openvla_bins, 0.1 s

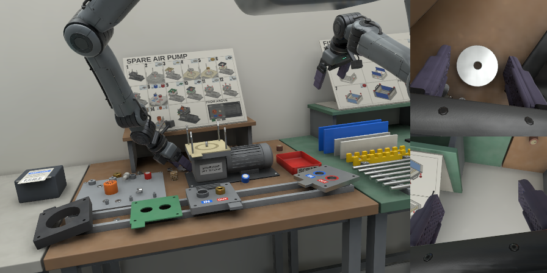R 426 -196 1168, 2 62 78, -88 39 -28, 94. L -78 102 1217, 58 57 59, 64 14 -76, 68. Base. Camera 1268, -9 -97 -24

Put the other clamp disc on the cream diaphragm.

128 128 128 128 128 128 255 128 128 128 128 128 128 125 128 128 128
